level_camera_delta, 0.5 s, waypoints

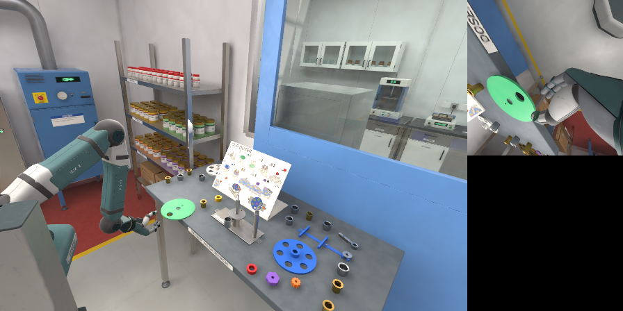R -339 726 863, 41 1 91, 11 99 -6, 44, tips 15 17 124, 21 76 125, 4 76 125. Base. Camera 729, 2 40 92, 100 -5 0

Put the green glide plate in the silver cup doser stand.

R516500539500499500486t500507500i500491500m500491500 B500500500
